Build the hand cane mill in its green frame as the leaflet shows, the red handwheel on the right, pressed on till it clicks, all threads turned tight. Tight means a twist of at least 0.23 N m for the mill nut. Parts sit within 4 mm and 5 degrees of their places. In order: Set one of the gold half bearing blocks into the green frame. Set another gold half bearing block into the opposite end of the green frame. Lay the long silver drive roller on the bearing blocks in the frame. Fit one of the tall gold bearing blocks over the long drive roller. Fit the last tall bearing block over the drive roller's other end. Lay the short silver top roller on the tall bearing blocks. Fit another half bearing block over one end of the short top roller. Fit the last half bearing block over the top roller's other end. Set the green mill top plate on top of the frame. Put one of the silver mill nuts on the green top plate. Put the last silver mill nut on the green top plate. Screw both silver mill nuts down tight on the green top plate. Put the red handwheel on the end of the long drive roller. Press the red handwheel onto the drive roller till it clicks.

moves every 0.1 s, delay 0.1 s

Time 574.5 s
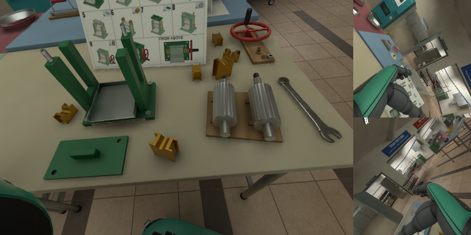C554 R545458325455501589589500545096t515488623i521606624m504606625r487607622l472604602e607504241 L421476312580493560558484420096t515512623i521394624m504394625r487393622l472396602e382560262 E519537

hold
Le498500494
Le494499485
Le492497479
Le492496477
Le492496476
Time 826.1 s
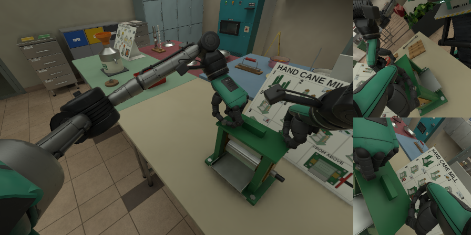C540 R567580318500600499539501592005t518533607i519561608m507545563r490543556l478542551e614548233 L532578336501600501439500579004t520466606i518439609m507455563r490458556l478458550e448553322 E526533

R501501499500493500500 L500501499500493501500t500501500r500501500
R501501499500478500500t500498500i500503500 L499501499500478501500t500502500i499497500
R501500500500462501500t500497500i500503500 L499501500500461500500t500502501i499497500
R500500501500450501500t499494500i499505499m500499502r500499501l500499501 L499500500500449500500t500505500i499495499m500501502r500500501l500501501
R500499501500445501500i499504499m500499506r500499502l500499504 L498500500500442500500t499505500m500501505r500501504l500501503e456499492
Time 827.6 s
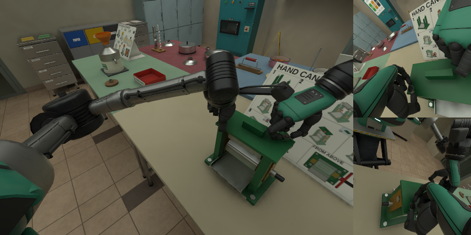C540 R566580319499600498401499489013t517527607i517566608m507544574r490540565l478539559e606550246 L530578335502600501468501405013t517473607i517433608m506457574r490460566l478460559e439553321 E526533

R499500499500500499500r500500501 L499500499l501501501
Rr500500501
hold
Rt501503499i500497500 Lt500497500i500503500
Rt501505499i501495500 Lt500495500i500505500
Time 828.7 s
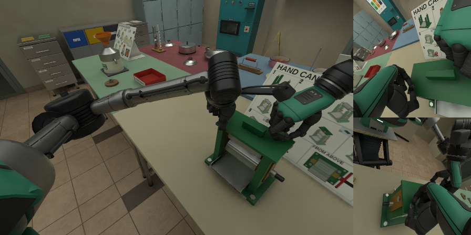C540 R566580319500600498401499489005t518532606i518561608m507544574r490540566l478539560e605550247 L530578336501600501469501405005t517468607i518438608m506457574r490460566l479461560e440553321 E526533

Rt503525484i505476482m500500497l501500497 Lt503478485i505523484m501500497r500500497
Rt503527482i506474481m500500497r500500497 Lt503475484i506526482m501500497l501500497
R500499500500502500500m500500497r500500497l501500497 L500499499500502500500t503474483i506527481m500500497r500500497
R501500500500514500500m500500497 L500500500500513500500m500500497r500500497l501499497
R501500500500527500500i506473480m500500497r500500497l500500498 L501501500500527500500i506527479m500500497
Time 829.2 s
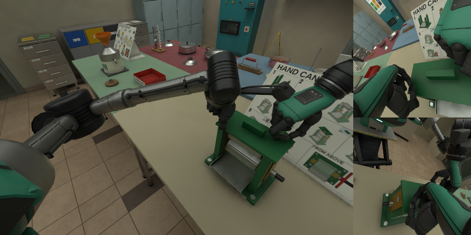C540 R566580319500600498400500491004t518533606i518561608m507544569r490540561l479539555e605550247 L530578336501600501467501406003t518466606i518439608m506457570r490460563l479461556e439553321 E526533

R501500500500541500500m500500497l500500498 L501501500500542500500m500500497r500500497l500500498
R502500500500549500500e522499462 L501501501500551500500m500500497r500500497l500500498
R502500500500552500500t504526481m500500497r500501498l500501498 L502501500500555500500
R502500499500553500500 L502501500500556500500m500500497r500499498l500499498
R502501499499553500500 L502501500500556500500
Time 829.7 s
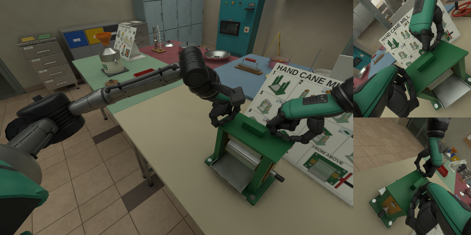C540 R567581319500600498421501561004t518534606i518561608m507544564r490540558l479540553e614551232 L531578336500600501410501456003t518466606i518438608m506457566r491460559l479460553e428553319 E526533

R502501499499553500500m500501499r499501499l500501499 L502501500500556500500
R502501498500553500500 L502501500500556500500m500499499r499499499l500499499
R502501498500553499500 L502501499500556500500
R502501498499554500500r500501499l500501499e495496517 L502502499500556500500
R502501499499551500500 L502502498500553500500m500499499r500499499e544494507
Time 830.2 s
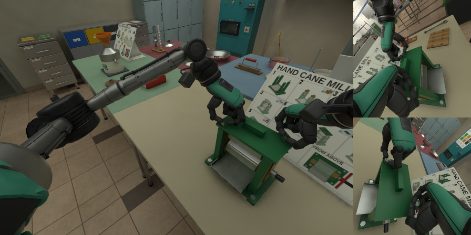C540 R567581318500600498500502600004t518534606i518561608m507545563r490541557l478541552e617549226 L531579336501600501412500548004t519466606i518438608m506456563r490459557l478459551e436555320 E526533

R502501499500534500500 L501501498500535500500
Rr500502499 L501501499500515501500
hold
hold
R502501499499503500500t502521487i504478486 L500501499500503501500t501480487i504522485r500499499
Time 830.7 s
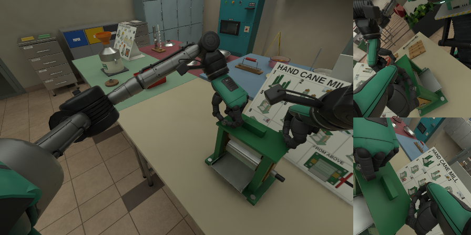C540 R567580318499600499538501592004t518534606i518561608m507545563r490543556l478542551e615547233 L532578336501600501439500579004t519466606i518439608m506455563r490458556l478459551e448553322 E526533

Rt500508496i501492496r500499500 Lt500493496i501509496r500499500
R502501499499493500500t500499500i500501500 L500501499501493501500t500501500i500499500r500501500
R502501500499478500500t500499500 L500501500501478501500t500501500r500501500
R502501500500462500500t500498500i500503500 L499501500501461501500t500502500i500497500
R501500501500451501500t500497500i500503500 L499501500500449500500t501503501i500497500
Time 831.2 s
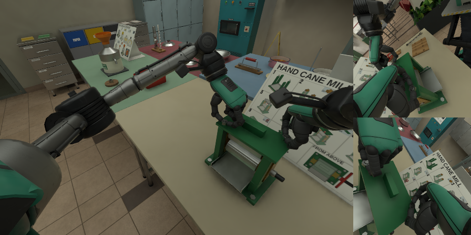C540 R567580318500600498524502597006t519532607i518562608m507545563r490542556l478542551e615547231 L532578336501600501427500568006t518467606i518438608m506455563r490458556l478459551e445553322 E526533

R500499501500445502500t499495500i499505500m500500502r500500502l500499501 L498500500500443500500t500505500i499495500m500500502r500500502l500501501e455498492
R499499502500444502500t499495500m500499505r500499504 L498499499500442499500t500505500m500501506r500501504l501502503
R500499502501444502500t499497500i499502499m500500506l501498505 L499500500500442500500i499496500m500502507l500502505
R500499503501444502500m500500506r500498506l501499503 L500500500500442499500t499501500m500501507r500501506
R499499502501444502500i500499500m499500506r500500504l501499506 L500499500500443499500i500501499m500500506
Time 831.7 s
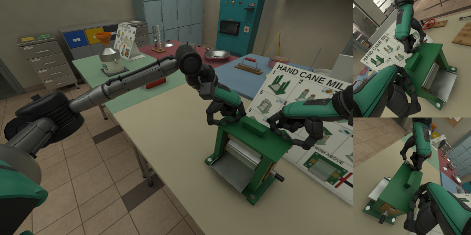C540 R567581318501600497437503577014t518527607i517567608m507544568r490541560l478540554e617549227 L531579336500600500402500479014t518474606i517433608m506457569r490459560l479461555e427553319 E526533

R497499502501444502500i500499500r500500504e483501536 L499499499501442500500t499499500r500500504l500500502
R497499501500444502500t500501500m500499503r500500502l500499504 L499499499501442500500
R498499501500448501500r500500502l500500502 L499499499501446500500m500500501r500500502l501500502
R498499500500465501500m500500501l500500501 L500498500501464500500
Rr500500502 Ll500500502
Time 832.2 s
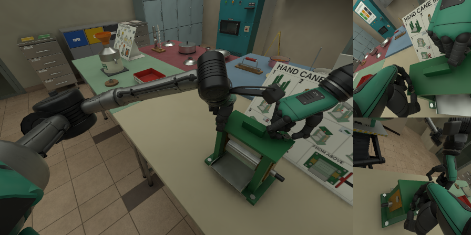C540 R566581319500600498400499496013t518527607i517567608m506543574r490541565l479539559e608550243 L530578335502600501460501408013t517473607i517433607m506457574r490460565l479461558e435552320 E526533

Rr500499501 Ll500500501
L499499499l500500501
L499500500500500501500
Rt500505500i501495500 Lt500495500i500505500
L500500500
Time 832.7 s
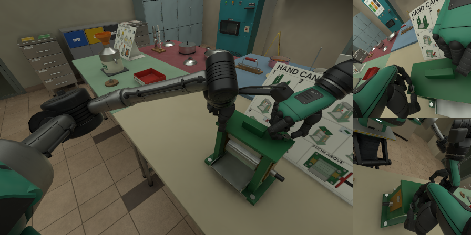C540 R566580319499600498400499491012t518528607i517567608m506544574r490540566l479539559e606550247 L530578336501600501466501406013t517472606i517433607m506457574r490460566l479461559e438552321 E526533

Ri501495500
Ri500495500 Li500505500
Ri499500500 Li500501500
Rt500502498i500495497
Rt501513492i503485491m500500497r500500498l500500498 Lt501492495i502510494m500500499r500500499l500500499
Rt503523485i505477483r500500497l501500497 Lt502482489i504519488m500500497r500500497l500500497
Rt503524484i506475482m500500497 Lt504475483i506525481l501500497
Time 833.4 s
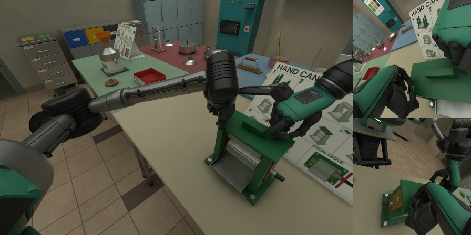C540 R566580319500600498400499491004t518533606i518561608m506544572r490540565l478539558e606550247 L530578336501600501466501406004t517467606i518439608m506457573r490460565l479461559e439552321 E526533

Rt503526483i506473481m500500497r500500497l501501497 Lm500500497r500500497
R500500499500507500500m500500497r500500497 L500499500500507500500t504474483i506526481m500500497r500500497l501499498
R501500499500520500500i506473480m500500497l500500498 L500500500500520500500m500500497l501500498e483496497
R501501499500534499500t504526481m500500497r500500497l500500498 L501500501500535500500i506527480m500500497r500500497l500500498
R502501499500545499500 L501501501500546500500t503474482m500500497r500500497l500500498
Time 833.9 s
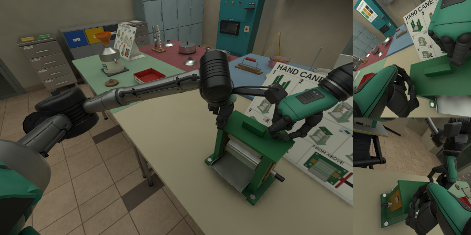C540 R566580319500600498400500508004t517534606i518561608m506544568r490540561l479540554e608550244 L530578336500600501450501413004t518466606i518439608m507457568r491460561l479460555e436552321 E526533

R502501499500551500500i506473479m500500497r500501497l500501498e521498462 L501501501500552500500
R502501499500553500500 L502501501500554500500m500500497r499499497l500499498
R502501498500552500500 L502501500500555499500
R501501498500552500500m500501498r499501499l500501499 L502501500500555499500
R501501498500553500500 L502501500500555499500m500499498r500499499l500499499
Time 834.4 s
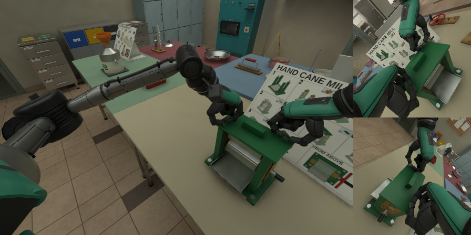C540 R567581319500600498441502581004t519534607i518561608m506544564r491541558l479541552e617549228 L531579336500600501401500485003t518466606i518439608m507457564r490459557l479460552e427552319 E526533

R501501498500553500500 L502501499500555500500
R501501498500553500500r500501499l500500499 L502501499500555500500
R500502498500553499500e492495523 L502501499500556500500i506527479m500499500r500498499
R501501499500543499500 L502501498500544500500
R501501499500523499500 L501501498500524500500
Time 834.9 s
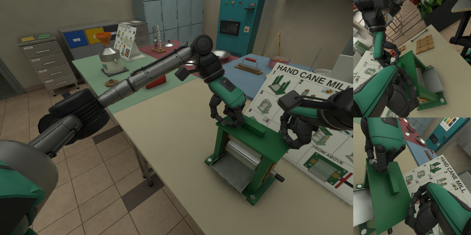C540 R567580318500600499527501596004t519534606i518561608m506545563r490542556l478542551e616547229 L531579336501600501429500571004t518466606i518439608m507455563r490458556l478459551e442553321 E526533

hold
hold
hold
R501501500499503500500t500514492i503484491 L501501499500503501500t501486492i503516491
Rt499500500i500499500 L501501499500504501500t500499500i500501500
R501501500500493500500t500499500i500501500 L500501499500493501500t500501500i500499500e493498500
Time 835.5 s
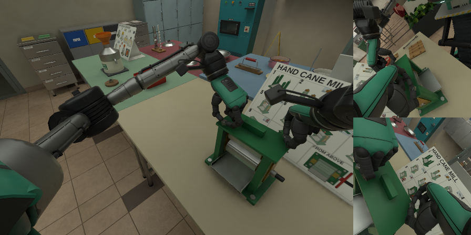C540 R567580318500600498539502592004t519534607i518561608m506545563r490542556l478542551e615546233 L532578336502600501439500580004t518466606i518439608m507455563r490457556l478459551e448553322 E526533

R501501500500478500500t500498500i500502500 L500501500500478501500t500502500i500498500
R501501500500462500500t500498500i500503500 L499501500500461501500t500502500i500497500
R500500501500451501500t500497500i500503500 L499500500500449500500t500503501i500497500
R500500501501445501500t499495500i499505500m500499504r500500503l500499503 L498499500500443500500t500505500i500496499m500501504r500502504l500501502
R500498501501444501500i499504499m500498507r500499504 L498499499500442499500t499505500m500500506l501502505
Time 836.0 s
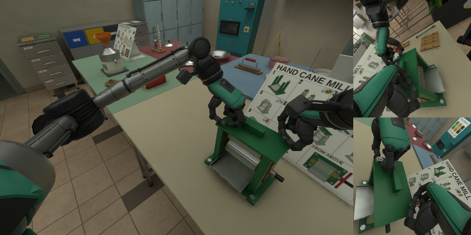C540 R567581318500600497498503600009t519531607i518565609m506545563r490542556l478542551e617547227 L531579336500600501411499546009t518469607i518436608m507455563r490457556l478459551e437554321 E526533

R500499502501444502500t498498500i499502499m500498508r500497505l501498506 L499501499500442500500t499503499i499497500m500500506r500502507e473491495
R499499503501444502500i500499500m500500506r500499505l500499504 L499500499500442500500t499500499m500500506l500501502
R498499502501443502500i500499500m500501504r500500504l500500503 L499499500500442500500m500501505l500500502
R498499501501443501500i500499500m500501503r500501503l500500502e482501537 L499498499501442499500t500499500m500501504r500500502
R498500501500444501500r500500502 L500499499501441500500r500500502
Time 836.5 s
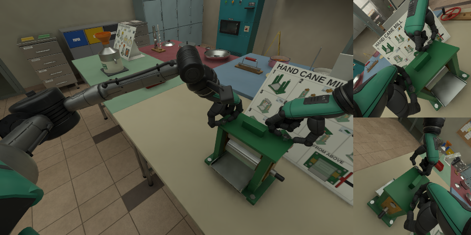C540 R567580318500600498417501555013t517527607i517567608m506543572r490540563l478540557e615550232 L530579336500600500413500451014t517473606i517433608m507456572r490459563l478461556e426550319 E526533

R498500501500448501500r500500502 L500499499501445500500r500500502l500500502
R498500500500465501500l501500501 L500499499501463501500r500500502
Rr500500501 L499499499501484501500
Lm500500501l501500501
Rl500499501
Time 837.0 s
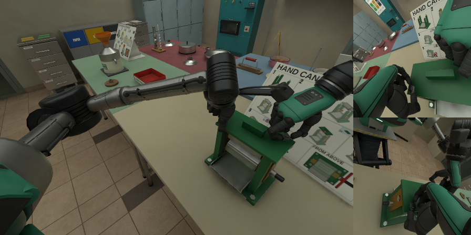C540 R566581319499600499401499489013t517527607i517567608m506543574r490540566l479540559e606549246 L530579335501600501468502405013t517473606i517433608m507456574r490460566l478461559e438551321 E526533

L500500500
Rt500505500i500495500 Lt500495500i500505500
hold
Ri500495500 Li500505500
Ri501495500 Li501505500
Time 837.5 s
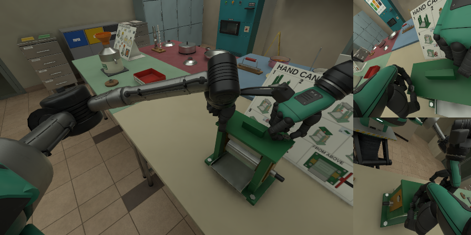C540 R566581319499600498401499490008t517530607i518564608m506543574r490540566l478539560e606549246 L530579336501600501468502405008t517470607i518436608m507456574r490459566l479461559e439551321 E526533

Ri500499500 Li501505500
Rt500498499i500499499 Lt500498500i500500499
Rt501508495i502489494m500500499r500500499l500501499 Lt501497498i501506497m500500499r500500499
Rt502519489i504480487m500500497r500500497l501500497 Lt502486492i503516490m500500497r500500497l500500498
Rt504526484i506475481l501501497 Lt503477485i505524483
Rt504525484m500500497r500500497 Lt504475483i506526480m500500497r500500497l500500497
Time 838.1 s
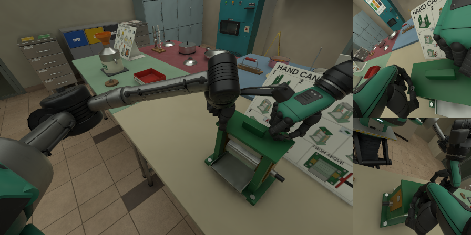C540 R566581319500600498401499490004t517533606i519561608m506544572r490540564l479539558e606549246 L530579336501600501468502405004t518467606i519439608m507456573r490459565l479461558e439551321 E526533

R500500499500507500500t504526483i506473480m500500497r500500497l501501497 L500500499500507500500t503473482i505527480m500500497r500500497
R501500499500520500500m500500497 L500500499500520500500m500500497l501499498
R501500499500534500500m500500497r500500497e518501473 L501500500499535500500m500500497r500500497l501499498
R501500499499545499500m500500497r500500497l500500498 L501501500500547500500i506528479m500500497r500500497l501499498
R501501499499551500500 L501501500500553500500
